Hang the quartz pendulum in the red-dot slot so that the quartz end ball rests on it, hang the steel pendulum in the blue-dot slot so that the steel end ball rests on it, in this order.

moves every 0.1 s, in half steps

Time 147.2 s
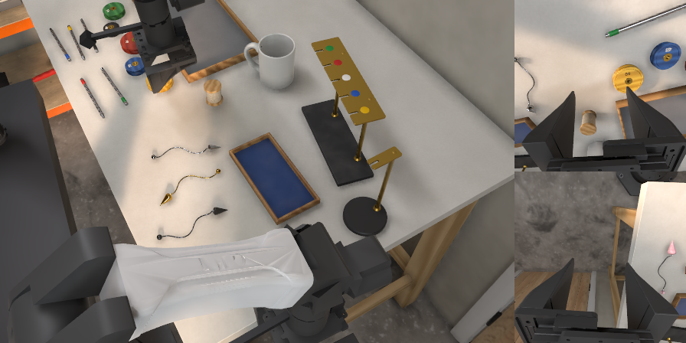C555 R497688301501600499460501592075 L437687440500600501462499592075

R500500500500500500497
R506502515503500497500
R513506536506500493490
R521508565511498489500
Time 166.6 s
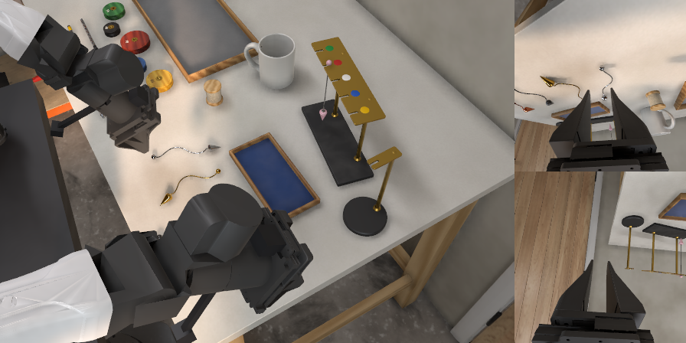C555 R505656317576557533460500592020 L438692400546588509481500598030

hold
L504498500
L507510506
L513526510500500496500
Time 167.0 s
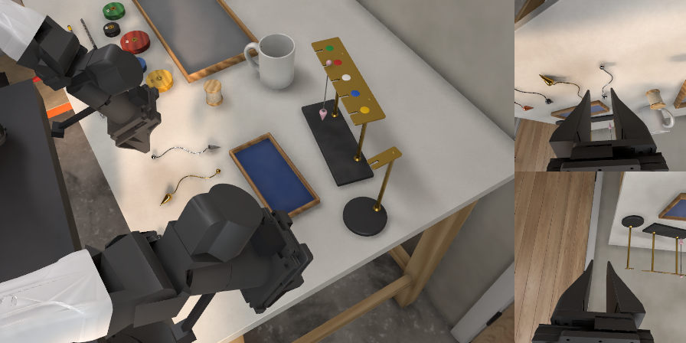C555 R505656317576557533460500592020 L438692400547588509481500598030

L517540510498502496500
L521554508498502496500
L515568509
L507572510498502501500
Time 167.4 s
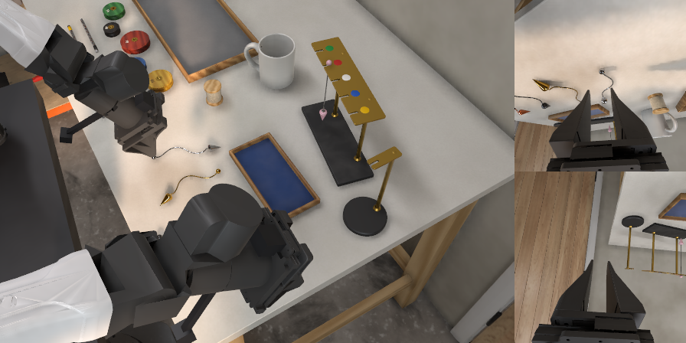C555 R505656317576557533460500592020 L440698401548587509480500598030

L497564508498502505500
L491552508499502507500
L492538508
hold
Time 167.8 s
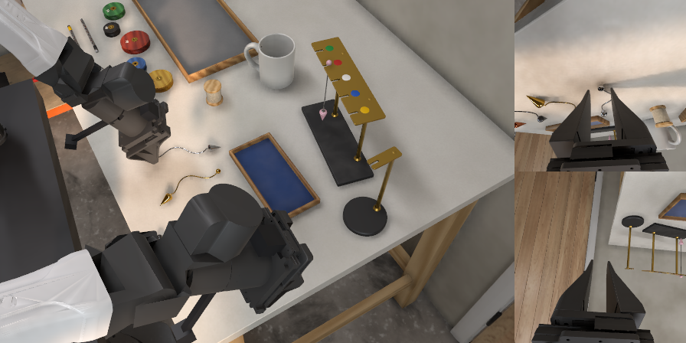C555 R505656317576557533460500592020 L440704402545589509480500598030

L493518503
hold
L494512502499502503497
L494514502
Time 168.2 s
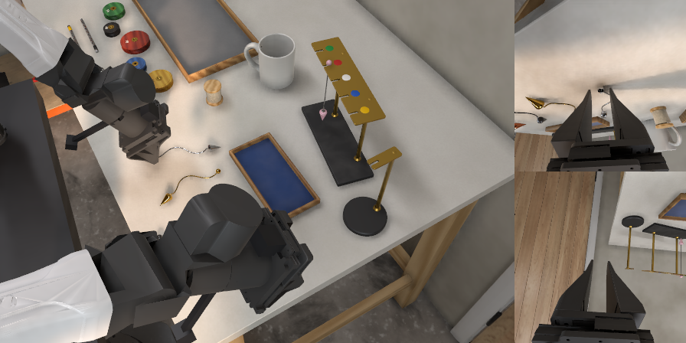C555 R505657317575557533460500592020 L440705402546589509480500598027

L494516502499502503497
L493518503
L493520503499500503500
hold
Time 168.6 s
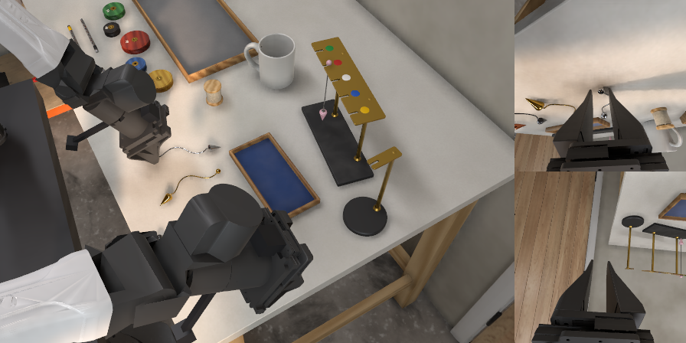C555 R505657317575557533460500592020 L440705402545589509480501598024

L493518503
L493518503500500504484
hold
hold
hold
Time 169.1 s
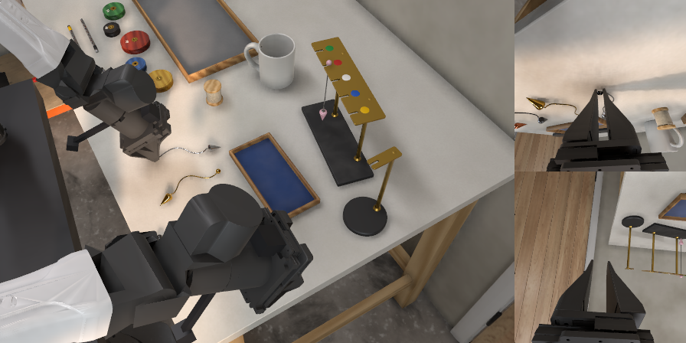C555 R505657317575557533460500592020 L440705402546588508481501598009

L492510508502500504497
L498498510503500503505
L506480515504498500500
L517456519507498497500
L527434523510498493500
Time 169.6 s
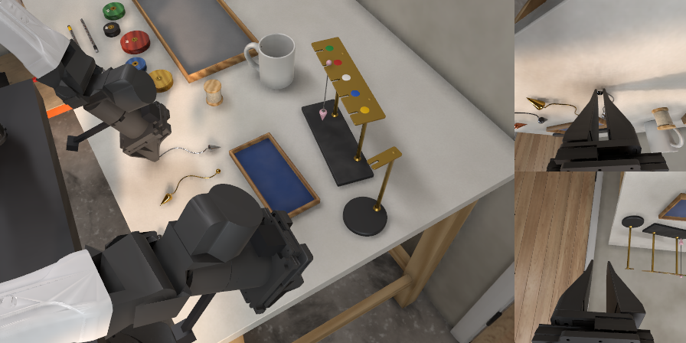C555 R505657317575557533460500592020 L440705402545589508481501598008

L539412525511498489500
L554390525510498483500
L561380526511500480500
L566372526511498480500
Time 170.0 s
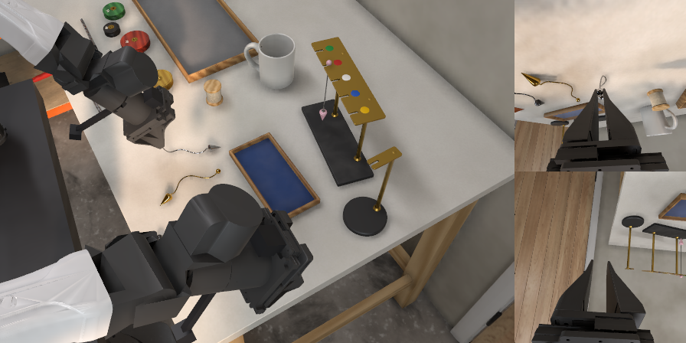C555 R505657317575557533460500592020 L446694404551586511480500598008

L568366527511498480500
L575364522510498478500
L581366517510500478500
L587374511510500478500
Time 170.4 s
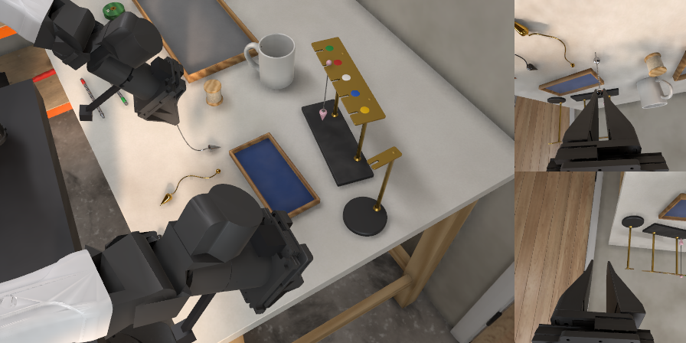C555 R505657317575557533460500592020 L456679405559580513479499598008

L592384502512500477500
L602396495511500476500
L615408490512498473500
L626420483511498469500
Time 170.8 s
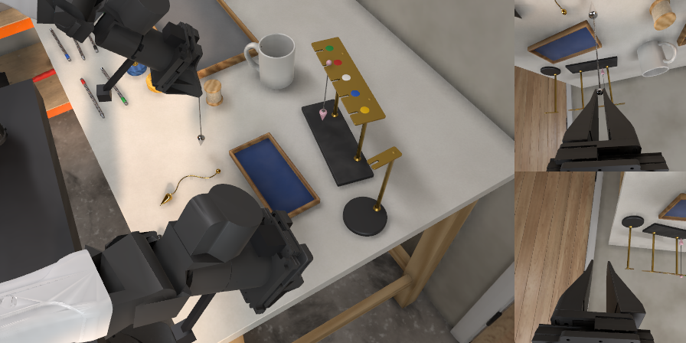C555 R505657317575557533460500592020 L470662405570570515479500598008

L638424476511498465500
L650430470509498459500
L662438467510498457500
L663452465510498457500
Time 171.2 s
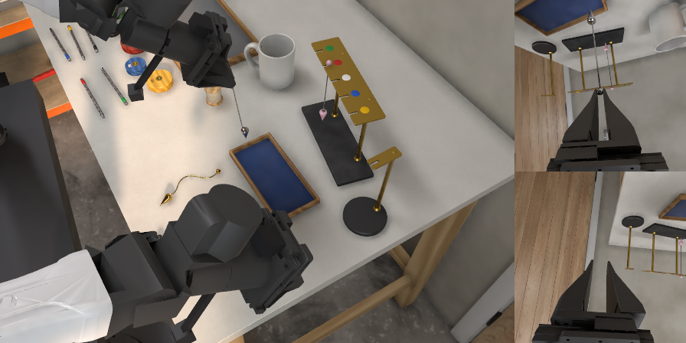C555 R505657317575557533460500592020 L486654402578560518478500598008

L659468465509498459500
L646482466508500464500
L632492467509500470500
L615496473509500475500
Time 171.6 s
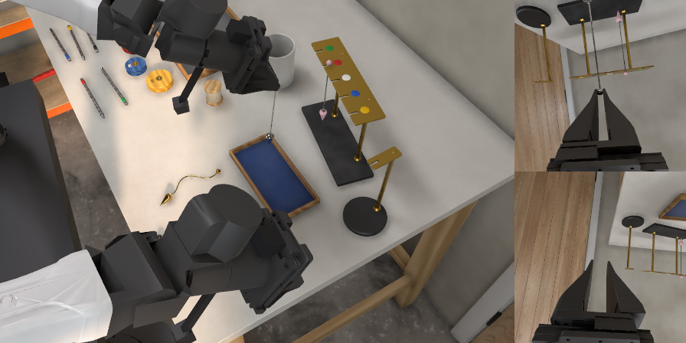C555 R505657317575557533460500592020 L502652398584550519478500597008

L599496477508500477500
L580494479
L560496483504500485500
L544494486
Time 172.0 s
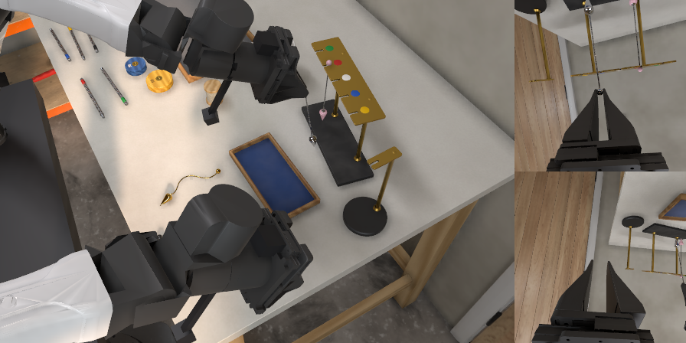C555 R505657317575557533460500592020 L515654395588543520478500598008

L532494488
hold
hold
hold
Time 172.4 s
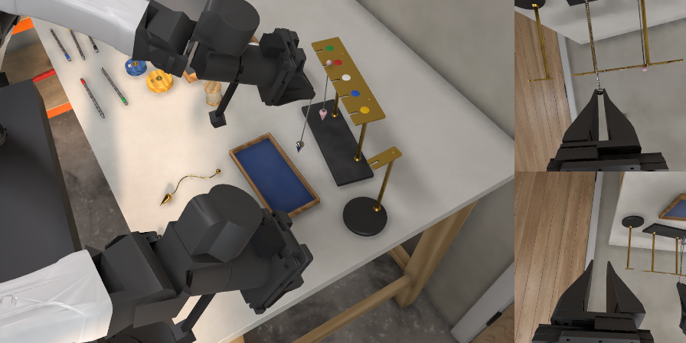C555 R505657317575557533460500592020 L517654394588542520478500597008

hold
hold
hold
hold
